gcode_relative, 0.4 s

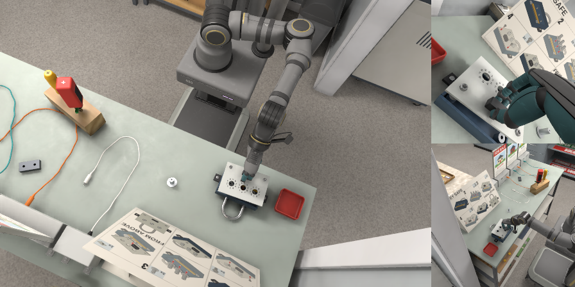R 450 280 80, 6 0 -100, 100 -1 6, 8, tips 12 28 104, 18 47 106, 4 49 105. Base. Camera 779 216 990, -39 -7 -92, -39 92 9

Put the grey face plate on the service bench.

G91 G1 X-0.3 Y0.7 Z8.0 A0.0 B0.0 C0.0 S0.0
M100 (thumb) 1.1 0.2 0.5
M100 (middle) -0.9 -1.2 -0.2
